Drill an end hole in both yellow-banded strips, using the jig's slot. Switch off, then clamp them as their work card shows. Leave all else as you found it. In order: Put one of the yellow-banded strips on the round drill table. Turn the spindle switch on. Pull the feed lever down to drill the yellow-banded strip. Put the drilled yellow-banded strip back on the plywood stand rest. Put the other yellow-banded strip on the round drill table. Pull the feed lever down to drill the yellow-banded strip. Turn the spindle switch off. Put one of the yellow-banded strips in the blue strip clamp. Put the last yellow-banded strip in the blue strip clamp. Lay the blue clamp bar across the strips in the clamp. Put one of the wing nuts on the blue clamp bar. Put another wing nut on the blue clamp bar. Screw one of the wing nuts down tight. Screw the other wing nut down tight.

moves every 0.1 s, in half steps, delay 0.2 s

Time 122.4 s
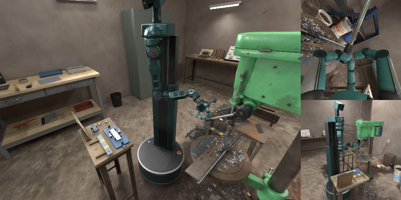C529 R590639434497520402413452492011t500489631i514508637m488507637e511625500

Rt500493505i497498500m503498500
R501510490t500494505i497498500m504498500
Ri497498500m504498500
Ri496498500m504498500
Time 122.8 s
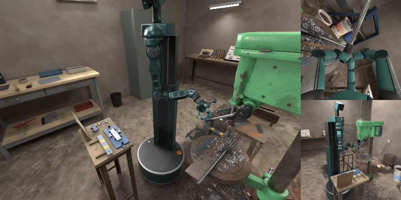C529 R590639434497520402413452493009t500486632i511506637m491505637e511625500

Ri496498500m503498500
Ri496498500
Rt500498503i497498497m503498497
Rt500507499i486492488m514492488
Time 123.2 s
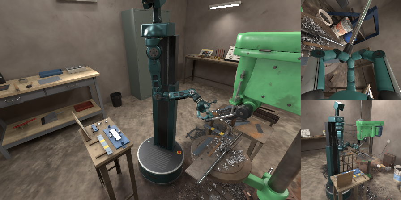C529 R590640434497520402413452492004t500485632i508505637m494503637e511625500

R499508489t500513493i478488477m522488477
R499508489t500515491i476486473m524486473
Rt500512492i475486473m525486473
R501510490t500512493i475486474
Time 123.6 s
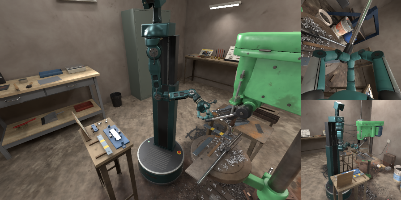C529 R590640434497520402413452492000t500490631i507504636m495503635e511625500

Rt500496506i499500501m501500501
R501512488t500500506i497498501
hold
R500512485t500501504
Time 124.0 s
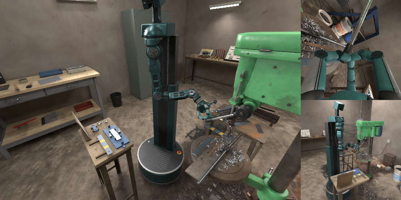C529 R590640434497520402413452492000t500491632i507504637m495503636e512625500

R500512484t500502503
R500512485
R498514483t500502502
R498514483t500503502
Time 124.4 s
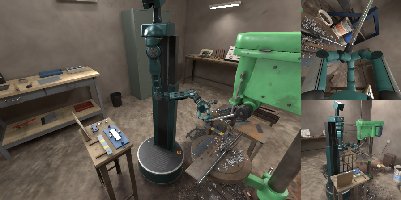C529 R591641434498520402413452492000t500492635i507504639m493504638e512625500

hold
R496512482t500502501i496498497m502499498
R496512482t500507495i485491487m513492489
R496512482t500514488i477486475m522487478
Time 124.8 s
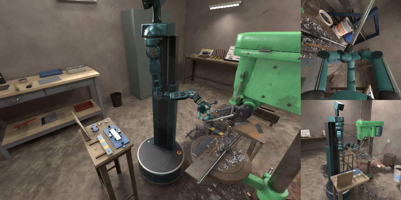C529 R592642433498520402413452492000t500493636i507504639m493504638e513625500

R496512482t500518485i472484468m526485471
R496512482t500518485i474485471
R496512482m525486472
R496512482
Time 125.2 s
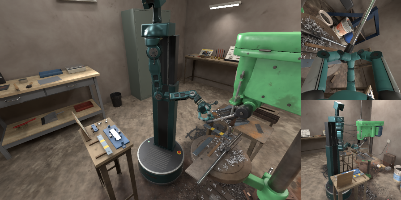C529 R592642433498520402413452492000t500493635i506503636m494503636e513625500

R494512482
R494512484
R494512484
R494512482
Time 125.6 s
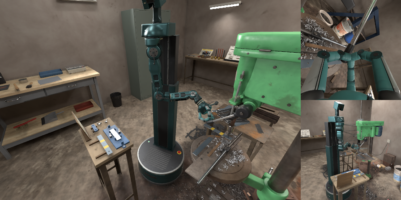C529 R593643433498520402413452492000t500493635i506503636m494503636e513625500

R494512482
R494512482
R494514482
Rm525486473
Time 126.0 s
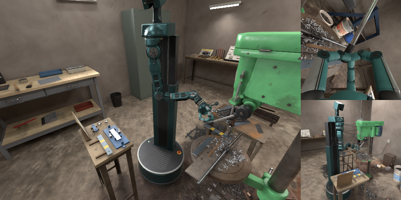C529 R593644432498520402413452492000t500493635i506503636m494503636e514625499

R496512484
R497506489
R498506491
R500506492
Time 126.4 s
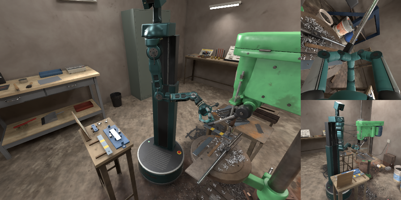C529 R593645430497521402413452492000t500493635i506503636m494503636e514625499

R503508490t500517484
R505510489
R505512489t500515487i476486476m523487477
R505512489t500511490i481489482m518490482
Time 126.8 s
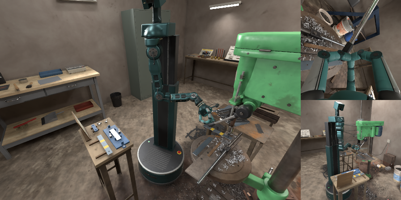C529 R593646430497521402413452493000t500493635i506503636m494503636e515625499

R505510489t500507493i485492487m514492488
R505508491t500503496i490494492m509495492
R504506493t500499499i496498497m503498497
Rt500498500i498499498m501499498
